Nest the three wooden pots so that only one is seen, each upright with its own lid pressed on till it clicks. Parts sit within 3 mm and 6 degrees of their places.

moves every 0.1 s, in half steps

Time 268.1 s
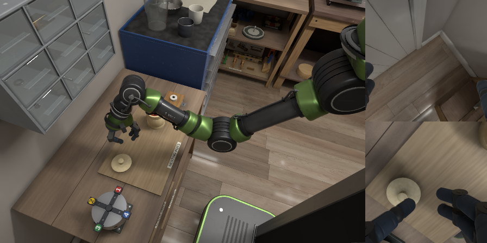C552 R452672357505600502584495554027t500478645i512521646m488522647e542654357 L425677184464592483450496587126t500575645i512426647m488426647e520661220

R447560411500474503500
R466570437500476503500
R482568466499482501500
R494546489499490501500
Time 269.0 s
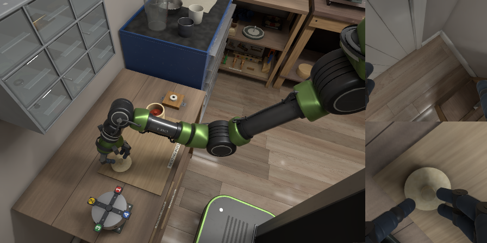C552 R446685346503600502575496566027t500478645i512521646m488522647e540653352 L425677184464592483450496587126t500575645i512426647m488426647e520661220

R507532504
R509542503
R504534501501498501500
R503520500
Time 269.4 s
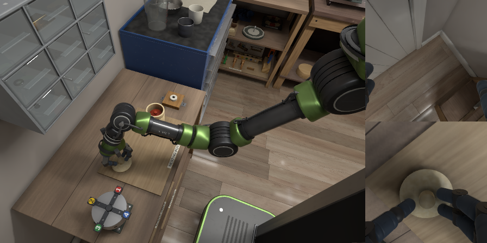C552 R447691346503600502575496566027t500478645i512521646m488522647e542655352 L425677184464592483450496587126t500575645i512426647m488426647e520661220

hold
hold
hold
Rt500503500i500496500m500496500
R501498501t500504500m500495500
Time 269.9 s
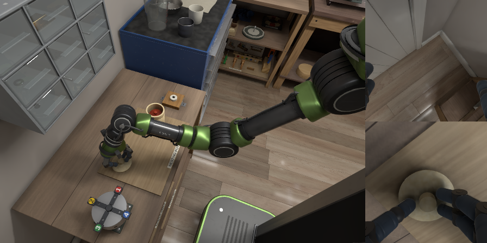C552 R447692346503600503575496567024t500479645i512520646m488520647e543655352 L425677184464592483450496587126t500575645i512426647m488426647e520661220

R500498503i500496500
Rt500504500i500496500m500495500
Rt500504500i500496500m500495500
Rt500504500i500496500m500495500
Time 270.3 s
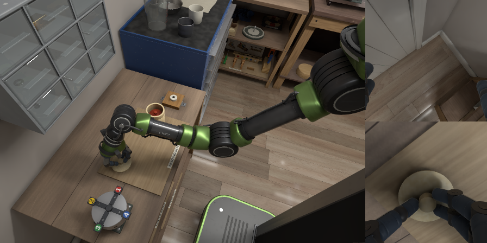C552 R446692347503600503575496567016t500483645i512516646m488516647e542655352 L425677184464592483450496587126t500575645i512426647m488426647e520661220

Rt500499500i500496500m500499500
Ri500495500m500500499
Rt500506498i500496499m500494498
Rt500514495i500493497m500490496
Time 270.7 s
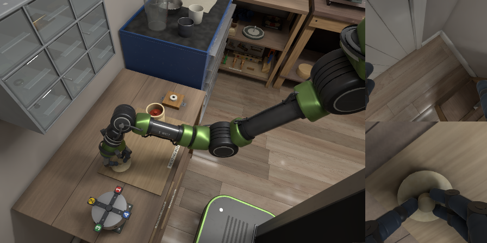C552 R446692347503600503575496567014t500483645i512513647m488514646e542655352 L425677184464592483450496587126t500575645i512426647m488426647e520661220

Rm500490497
Ri500493497
Rm500490497
Ri500492497
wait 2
R503492500
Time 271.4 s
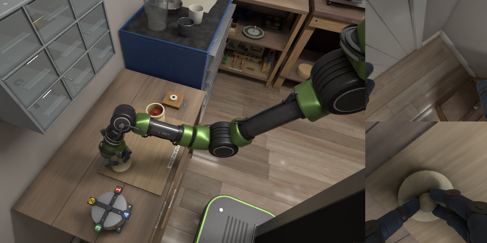C552 R446692347503600503575496567012t500485645i512513646m488514647e542655352 L425677184464592483450496587126t500575645i512426647m488426647e520661220

R503484500500502500500
R503462503500504500500
R506440508500508500500
R515414522499512501500
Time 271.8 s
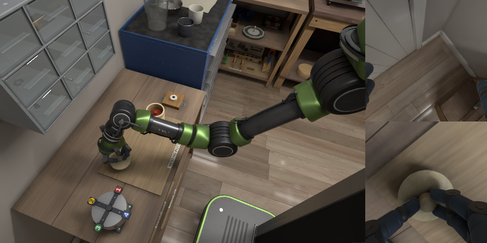C552 R447687347503600503576496565012t500485645i512513646m488514647e542654352 L425677184464592483450496587126t500575645i512426647m488426647e520661220

R525402540499516501500
R538406564500518500500
R550420584499518499500i500491496m500489496
R557436596500518497500t500513495i500490496m500488496
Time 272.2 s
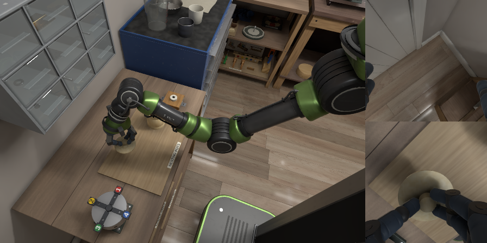C552 R453670358503600502583497556012t500485645i512513646m488514647e542654356 L425677184464592483450496587126t500575645i512426647m488426647e520661220

R562444603500518500500t500515494i500489495m500487495
R562448603501518499500t500516493i500488495m500486494
R563450605500518500500
R562452603499518499500
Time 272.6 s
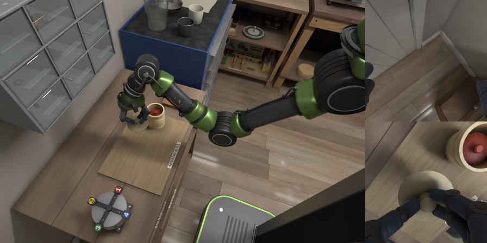C552 R462662375503600502588497547011t500485645i512513646m488514647e545655364 L425677184464592483450496587126t500575645i512426647m488426647e520661220

R562452606499518499500t500513495i500490496m500488496
R560458605501518499500t500511496i500492497m500490496
R557466599501518499500t500510496
R547490578501514499500
